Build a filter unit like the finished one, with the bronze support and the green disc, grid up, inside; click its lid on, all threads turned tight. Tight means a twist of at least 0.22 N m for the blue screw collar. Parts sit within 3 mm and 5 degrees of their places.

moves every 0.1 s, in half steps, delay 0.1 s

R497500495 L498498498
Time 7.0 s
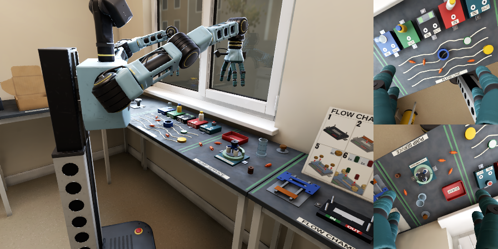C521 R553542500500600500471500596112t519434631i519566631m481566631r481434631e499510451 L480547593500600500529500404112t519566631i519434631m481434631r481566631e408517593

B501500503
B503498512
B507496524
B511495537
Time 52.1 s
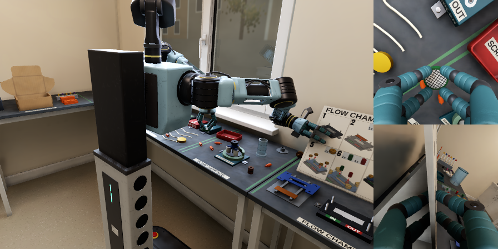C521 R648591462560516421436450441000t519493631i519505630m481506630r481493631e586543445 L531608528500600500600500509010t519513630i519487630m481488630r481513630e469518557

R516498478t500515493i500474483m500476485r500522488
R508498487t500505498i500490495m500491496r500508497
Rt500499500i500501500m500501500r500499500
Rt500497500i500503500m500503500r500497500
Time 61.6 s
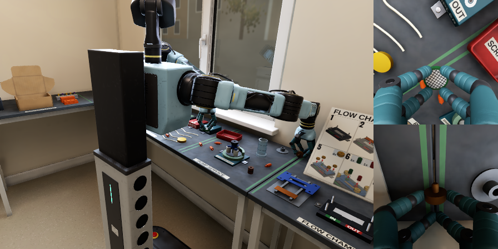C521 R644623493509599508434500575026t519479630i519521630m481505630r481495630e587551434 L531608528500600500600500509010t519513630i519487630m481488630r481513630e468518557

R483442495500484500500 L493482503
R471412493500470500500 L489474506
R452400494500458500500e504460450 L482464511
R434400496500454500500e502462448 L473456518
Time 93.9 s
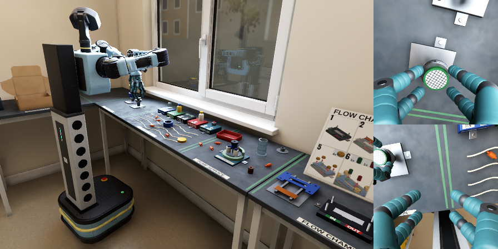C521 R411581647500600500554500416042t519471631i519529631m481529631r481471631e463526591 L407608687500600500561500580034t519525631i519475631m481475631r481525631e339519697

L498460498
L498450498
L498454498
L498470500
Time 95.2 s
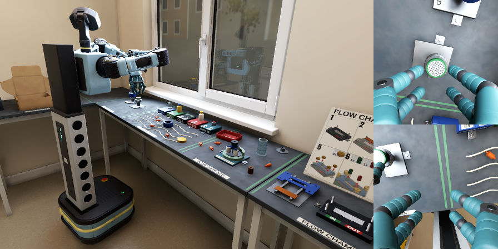C521 R412581646500600500554500416042t519471631i519529631m481529631r481471631e465526589 L408599686500600500561500580034t519525631i519475631m481475631r481525631e338515694

B494459500
B493452501
B491446501
B490441501
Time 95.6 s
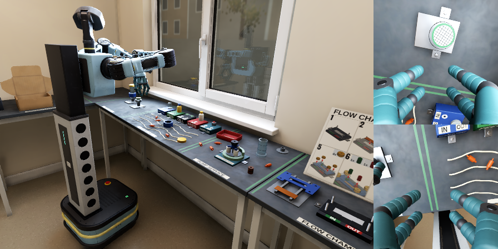C521 R424581633500600500554500416042t519471631i519529631m481529631r481471631e476526576 L420599673500600500560500580034t519525632i519475631m481475631r481525631e349515682

B490437500
B490435500
B490434500
R500500498 B490434501
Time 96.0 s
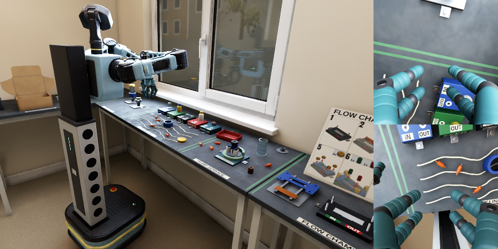C521 R442581613500600500554500416042t519471631i519529631m481529631r481471631e494526557 L438599653500600500560500580034t519525632i519475631m481475631r481525631e367515662

B490435501
B490439500
B491444500
B492449500
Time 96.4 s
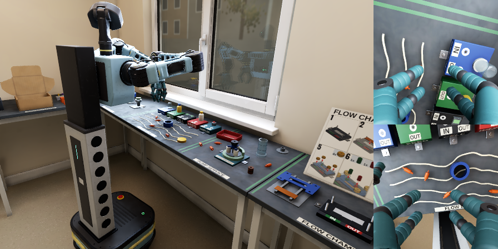C521 R462581592499600500554500416042t519471631i519529631m481529631r481471631e513526536 L457599632500600500560500580034t519525632i519475631m481475631r481525631e386515641

B493456501
B494464501
B495472500
B497481500
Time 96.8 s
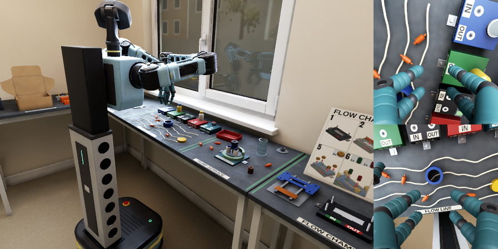C521 R475581577499600500554501416042t519471631i519529631m481529631r481471631e527526522 L470599617500600500560500580034t519525631i519475631m481475631r481525631e399515626

B499491500
hold
hold
hold
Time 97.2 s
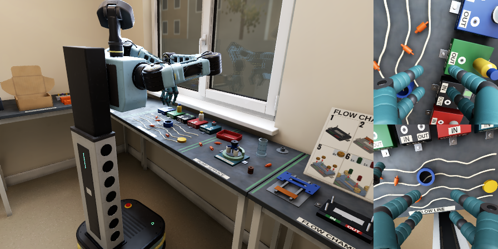C521 R478581573499600500554500416042t519471631i519529631m481529631r481471631e530526518 L474599613500600500560500580034t519525632i519475631m481475631r481525631e403515623

hold
hold
hold
hold
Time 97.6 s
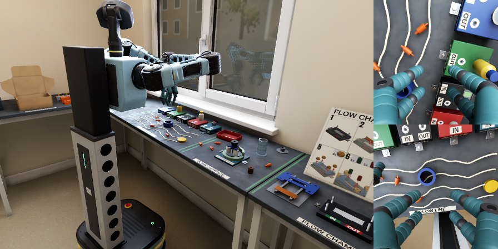C521 R478581574500600500554500416042t519471631i519529631m481529631r481471631e530526518 L473599613500600500560500580034t519525631i519475631m481475631r481525631e403515623

hold
R516502486 L499508480500486500500t500508500i500492500m500492500r500508500
R537506470 L501518454500468500500t500514500i500486500m500486500r500514500
R569510448500500498500 L505534420500446500500
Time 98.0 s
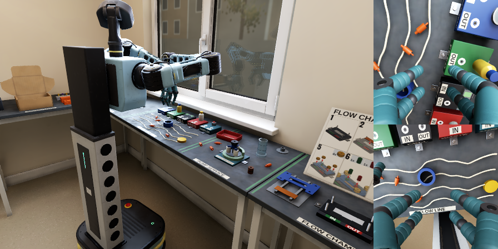C521 R479581573500600500554500416042t519471631i519529631m481529631r481471631e531526517 L473599613500600500559500581037t519527632i519473631m481474631r481526631e403515623

R592514434 L507544394500428500500i500492500r500509500
R607518424 L507552380500416500500
R612518419 L507554378500414500500
R615518417 L505548393500424500500
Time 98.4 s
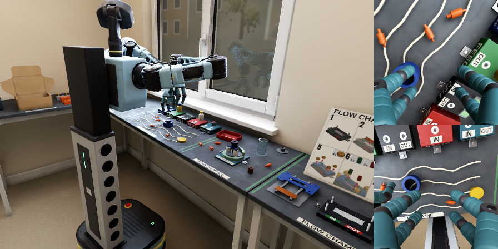C521 R492583564500600501554501416042t519471631i519529631m481529631r481471631e536529501 L475606598500600500525500597061t519539632i519462631m481462631r481538631e411514618

R615518417 L504536413498438500500
R612518419 L500522447498460500500
R612518419
R614518419
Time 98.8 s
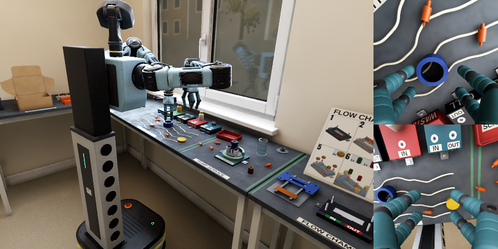C521 R512587550499600501554501416042t519471631i519529631m481529631r481471631e536535477 L476613582499600501487499599062t519539631i519461631m481462631r481539631e420514610

R614518419
R615518417
R617518417
R617518417
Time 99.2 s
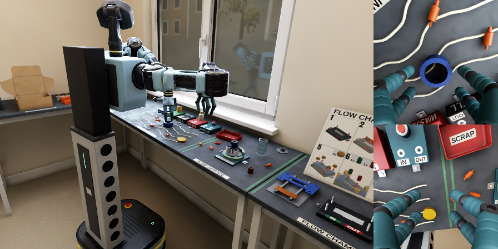C521 R531590536499600501554501416042t519471631i519529631m481529631r481471631e530539460 L476614581500600500484500599062t519539631i519461631m481461631r481539631e421514610

R617518417
R615516417
R615516417
R617516417
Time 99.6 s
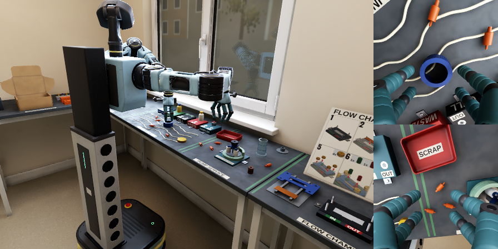C521 R551593523499600500554501416042t519471631i519529631m481529631r481471631e524540451 L476614581500600500484500599062t519539631i519461631m481461631r481539631e420514610

R617518417
R616518419
R614518419
R614516421
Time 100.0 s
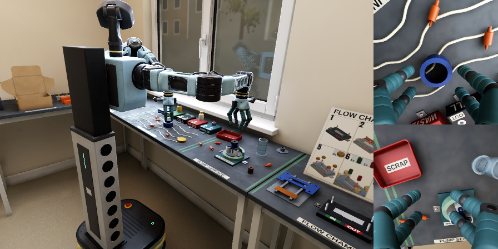C521 R571597509499600500554501416042t519471631i519529631m481529631r481471631e523540449 L476614581500600500484500599062t519539631i519461631m481461631r481539631e420514610

R610516422
R596514432
R576510445
R546506467
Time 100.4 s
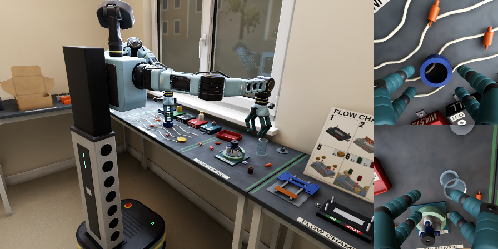C521 R589600496499600500554501416042t519471631i519529631m481529631r481471631e526540453 L476614581500600500484500599062t519539631i519461631m481461631r481539631e420514610

R523500485
hold
hold
hold
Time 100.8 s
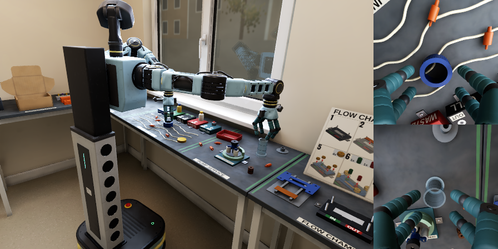C521 R596601491500600500554500416042t519471631i519529631m481529631r481471631e527541455 L476614581500600500484500599062t519539631i519461631m481461631r481539631e420514610

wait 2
R496498501
hold
R496496501
hold
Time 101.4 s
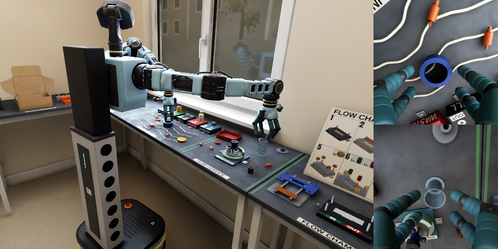C521 R596601492500600500554500416042t519471631i519529631m481529631r481471631e527541455 L476614581500600500484500599062t519539631i519461631m481461631r481539631e420514610

hold
hold
R496510501 L496510499
R494522501 L496522499
R494536501 L496534499
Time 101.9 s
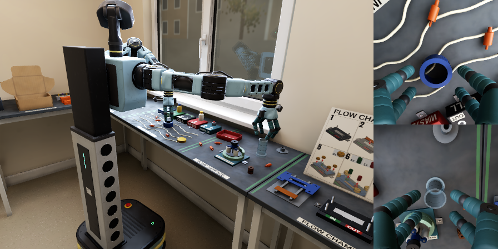C521 R595601492500600500554500416042t519471631i519529631m481529631r481471631e528541455 L476615581500600500484500599062t519539631i519461631m481461631r481539631e421514610

R496540499 L498538500m500501500r500499500
R498538500 L498532500t500496500i500506500m500506500r500494500
R498534500i500499500r500501500 L496524499t500497500i500503500m500502500r500497500
R498524500t500504499i500494499m500494499r500506499 Lt500496500i500506500m500506500r500495500
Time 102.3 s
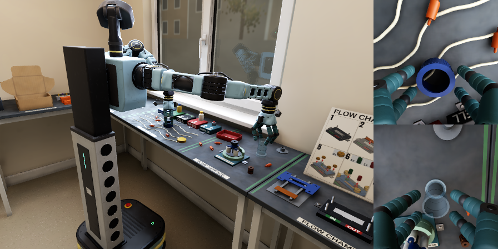C521 R595608492500600500554500416042t519471631i519529631m481529631r481471631e528541456 L476621581499600500484500599058t519538632i519463631m481464631r481536631e423517610

R496514499t500503500i500497500m500497500r500503500 Lt500499500i500499500m500499500r500501500
Rt500504500i500494499m500495499r500506499 Li500499500m500499500r500501500
Rt500499500i500499500m500500501r500501500 L498500500
Rt500500501i500501500r500499500
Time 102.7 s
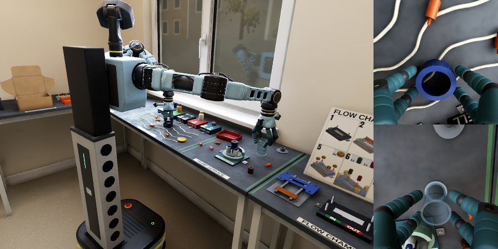C521 R595611492500600500555500416034t519474631i519524631m481525631r481475631e528542456 L476622581500600500484500599055t519536632i519465631m481465631r481536631e423518610

Rt500505500i500496500m500496500r500504500 Lt500495500i500505500m500505500r500495500
Rt500505500m500495500
Rt500506500m500494500 Lt500495500i500505500r500495500
Rt500505500i500496500m500495500r500504500 Lt500494500i500505500m500505500r500495500
Rt500505500i500496500m500495500r500504500 Lt500499500i500505500m500505500r500495500
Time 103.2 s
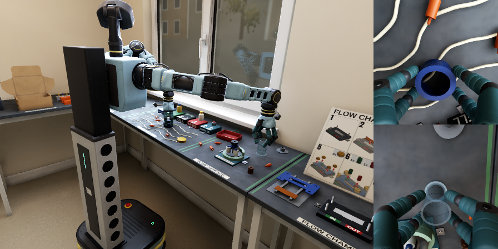C521 R595611492500600500554500416026t519478631i519521631m481522631r481479631e528542456 L476622581500600500484500599047t519531632i519468631m481468631r481532631e423518609

Rt500501500i500499500m500499500r500499500 Lt500498499i500503499m500503499r500497499
Rt500503499i500495499m500494498r500505499 Lt500495498i500509498m500508498r500493498
Rt500507498i500490497m500488496r500510497 Lt500490498i500513497m500513497r500487497
R498496500t500510496i500486495m500485494r500515495 L496496499t500489498i500515497m500515497r500485497
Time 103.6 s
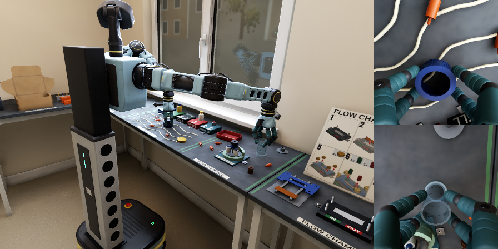C521 R595611492500600500554500416023t519481631i519520631m481520632r481479631e528542456 L476622581500600500484500599045t519530631i519469631m481469631r481531631e423518609

R496480499m500486495 L496484499
R496458499 L496466499
R496428499t499507498 L498444500i500515497
R496408499 L498428500
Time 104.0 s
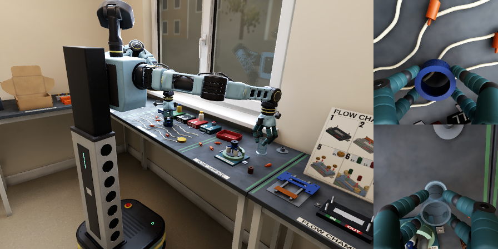C521 R595609492500600500554500416018t519483630i519518630m481518631r481481631e528541456 L476620581500600500484500599043t519529631i519470631m481470631r481529631e422517610

R496406499 L496426499
R498420500 L498436500
R498450500 L498458500
R498474500
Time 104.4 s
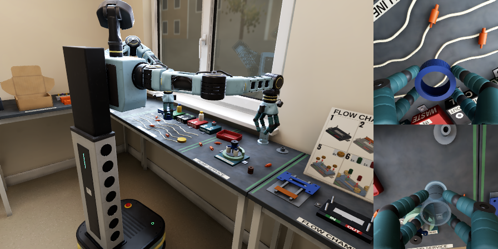C521 R595594492501600500555500416019t519483631i519518630m481518631r481481631e527540455 L476608581500600500484500599043t519529631i519470631m481470631r481529631e418511610

hold
hold
L496498499
hold
B500502500
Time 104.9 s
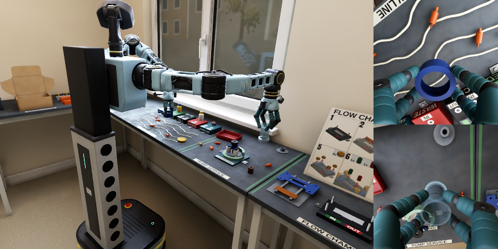C521 R595591492500600500554500416019t519483631i519518630m481518631r481481631e527540455 L476605581500600500484500599043t519529631i519470631m481470631r481529631e417510610

B501509500
B502518500
B504527500
B505536500
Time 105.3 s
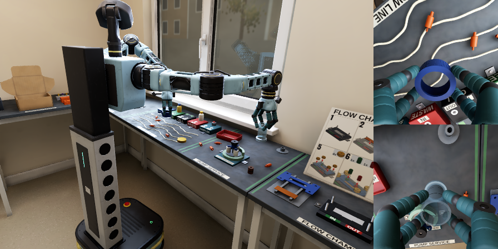C521 R592592495500600500554500416019t519483631i519518630m481518631r481481631e525540458 L472605584499600500484500599043t519529631i519470631m481470631r481529631e414510613

B505545501
B506552501
B507557501
R496498499 B508562500
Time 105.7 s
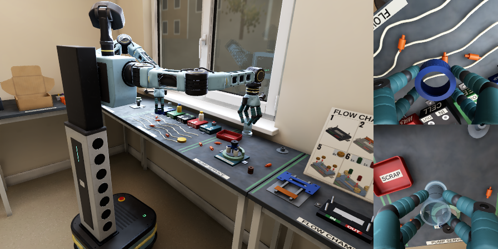C521 R577591510500600500555500416019t519483631i519518630m481518631r481481631e512540471 L458605599500600500484500599043t519529631i519470631m481470631r481529631e401510627

B508566500
B508568500
B508569501
B509568501
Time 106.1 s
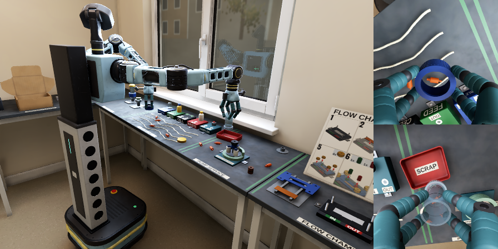C521 R557591531500600500555500416019t519483631i519518630m481518631r481481631e492540491 L437605620500600500484500599043t519529631i519470631m481470631r481529631e381510647

B509567501
B508564501
B507560501
B506554500
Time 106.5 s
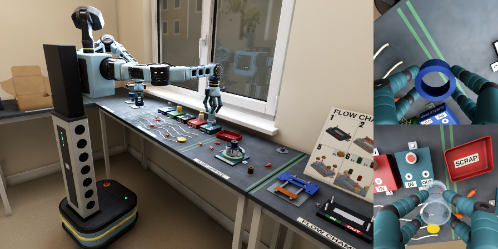C521 R537591552500600500555500416019t519483631i519518630m481518631r481481631e472540513 L417605641500600500484500599043t519529631i519470631m481470631r481529631e361510667

B506548500
B505540500
B504532500
B503523500
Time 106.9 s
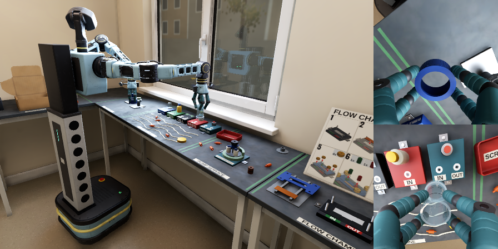C521 R523591566500600500555500416019t519483631i519518630m481518631r481481631e457540528 L403605655500600500484500599043t519529631i519470631m481470631r481529631e346510682

B502513500
hold
hold
hold
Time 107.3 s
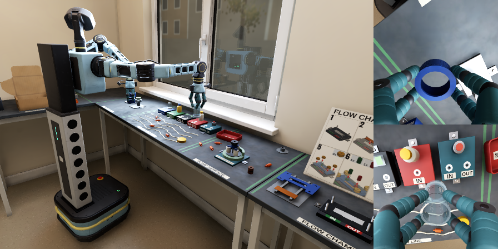C521 R520591570500600500555500416019t519483631i519518630m481518631r481481631e452540533 L399605659500600500484500599043t519529631i519470631m481470631r481529631e341510687

hold
hold
hold
hold
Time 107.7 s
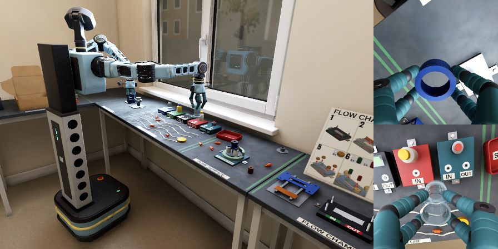C521 R520591570500600500555500416019t519483631i519518630m481518631r481481631e452540532 L400605658500600500484500599043t519529631i519470631m481470631r481529631e341510687

hold
hold
hold
hold
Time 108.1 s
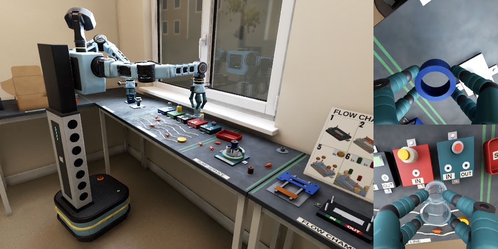C521 R520591569500600500555500416019t519483631i519518630m481518631r481481631e452540532 L400605658499600500484500599043t519529631i519470631m481470631r481529631e341510687

R481496515 L483484495
R464496533 L465466490
R440494557 L442440485500500498500
R421492576 L422422481
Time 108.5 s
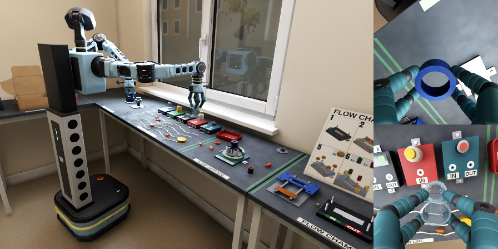C521 R517591573500600500555500416019t519483631i519518630m481518631r481481631e452540532 L397602657500600500484500599043t519529631i519470631m481470631r481529631e339508687

R407490590 L408410477
R401490598 L407408475
R401492600 L418420479
R401494600 L436436484
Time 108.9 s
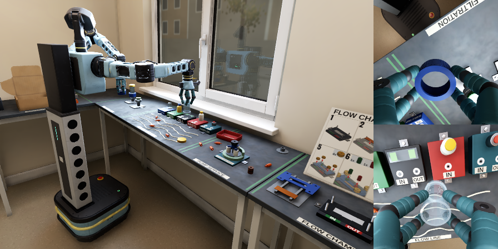C521 R502590588501600499555499416019t519483631i519518630m481518631r481481631e451539530 L383588654501600500484500599043t519529631i519470631m481470631r481529631e326498689

R401494600 L459462489
R401494600
R401494602
R401494602 L496498499
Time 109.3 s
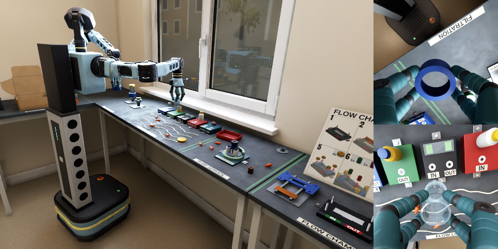C521 R486589604501600499555499416019t519483631i519518630m481518631r481481631e453540534 L376581652501600500484500599043t519529631i519470631m481470631r481529631e317494689

R399492601e528498565 Le502500498
R399492599e527496573
R399492599e525494583
R401494598
